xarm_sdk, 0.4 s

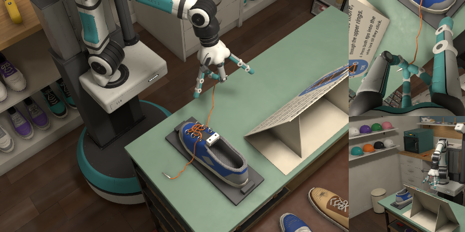R 510 180 146, 29 1 -96, -89 37 -27, 3, tips 0 -8 133, 97 -31 142, 6 7 133, -7 8 133, -102 -33 139. Base. Camera 1087 -420 1114, -48 33 -81, 66 75 -8
arm.set_servo_cartesian([509.8, 179.9, 146.5, -164.3, 6.5, -110.6])
arm.set_gripper_position(14)
arm.move_thumb(0.0, -7.7, 132.8)
arm.move_index(97.5, -31.2, 141.7)
arm.move_middle(6.3, 7.3, 133.0)
arm.move_ring(-6.8, 8.1, 133.2)
arm.move_little(-101.7, -32.9, 138.7)
base.move(0.0, 0.0, 0.0)

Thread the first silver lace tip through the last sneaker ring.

arm.set_servo_cartesian([528.0, 148.1, 214.5, -167.7, 21.9, -149.0])
arm.set_gripper_position(0)
arm.move_thumb(0.0, -4.2, 130.4)
arm.move_index(102.1, -32.6, 138.0)
arm.move_middle(2.5, 3.7, 129.7)
arm.move_ring(-3.6, 4.6, 129.9)
arm.move_little(-100.9, -32.5, 139.2)
base.move(0.1, -0.1, 0.0)
